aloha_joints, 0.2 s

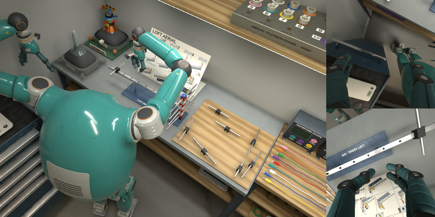R joints 99 35 -67 81 90 -94 15, 514 -21 189, 3 3 -100, 62 79 4, 24, tips 0 -21 145, 12 20 146, -12 20 147. L joints 93 130 -51 135 -50 99 -55, 215 377 334, 0 0 -100, 0 -100 0, 126, tips 0 75 145, 12 -74 147, -12 -74 147. Torso joints 467. Base. Camera -491 -409 1186, 60 13 -78, 29 -96 6
[1.629, 2.269, -0.891, 2.360, -0.875, 1.736, -0.960, 1.00, 0.000, 0.075, 0.145, 0.012, -0.074, 0.147, -0.012, -0.074, 0.147, 1.728, 0.611, -1.168, 1.415, 1.564, -1.641, 0.257, 0.19, 0.000, -0.021, 0.145, 0.012, 0.020, 0.146, -0.012, 0.020, 0.147, 0.467, 0.000, 0.000, 0.000]

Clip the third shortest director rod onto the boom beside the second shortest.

[1.630, 2.269, -0.889, 2.360, -0.875, 1.738, -0.959, 1.00, 0.000, 0.075, 0.145, 0.012, -0.074, 0.147, -0.012, -0.074, 0.147, 1.695, 0.751, -1.147, 1.512, 1.593, -1.666, 0.354, 0.20, 0.000, -0.021, 0.145, 0.012, 0.020, 0.146, -0.012, 0.020, 0.146, 0.466, 0.000, 0.000, 0.000]
